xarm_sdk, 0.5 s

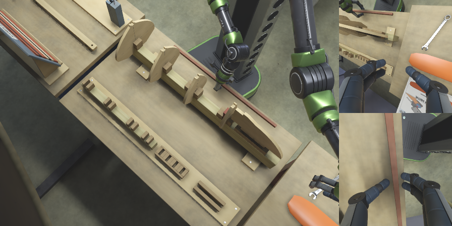R 230 246 19, -12 -3 -99, -96 -26 12, 24, tips 0 -21 145, 12 20 147, -12 20 147. L 299 817 323, 10 -41 -91, -37 83 -42, 42, tips 0 31 145, 12 -29 146, -12 -29 146. Base. Camera 783 665 1424, -18 -29 -94, -84 54 -1
right.set_servo_cartesian([230.3, 246.1, 19.3, 172.9, 0.0, -74.7])
right.set_gripper_position(164)
right.move_thumb(0.0, -21.3, 145.3)
right.move_index(11.5, 19.7, 147.0)
right.move_middle(-11.5, 20.5, 146.9)
left.set_servo_cartesian([299.2, 817.4, 322.9, -155.4, -3.6, -157.8])
left.set_gripper_position(285)
left.move_thumb(0.0, 30.6, 145.4)
left.move_index(11.5, -28.8, 146.4)
left.move_middle(-11.5, -28.9, 146.3)
base.move(0.0, 0.0, 0.0)

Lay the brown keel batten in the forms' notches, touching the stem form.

right.set_servo_cartesian([230.4, 246.2, 17.6, 173.0, 0.2, -74.7])
right.set_gripper_position(57)
right.move_thumb(0.0, -14.0, 145.1)
right.move_index(11.5, 10.1, 146.5)
right.move_middle(-11.5, 10.7, 146.6)
left.set_servo_cartesian([299.1, 817.2, 322.8, -155.4, -3.6, -157.8])
left.move_thumb(0.0, 30.9, 145.4)
left.move_index(11.5, -28.9, 146.3)
left.move_middle(-11.5, -29.0, 146.3)
base.move(0.1, 0.0, 0.0)
